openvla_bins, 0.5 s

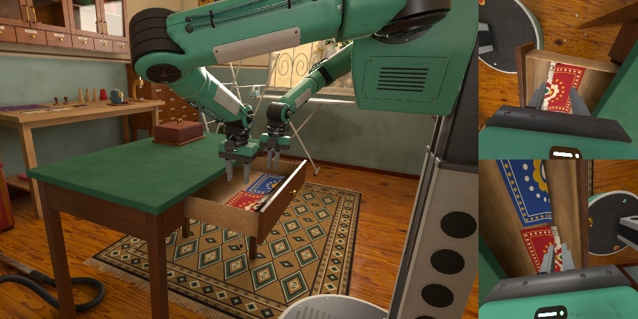R 130 24 1115, -8 97 24, 91 17 -38, 14. L -4 60 913, 1 91 41, -91 -16 39, 48. Base. Camera 1148, 4 -95 -29

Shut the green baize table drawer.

187 137 111 152 130 124 23 122 112 98 128 128 128 168 128 128 128
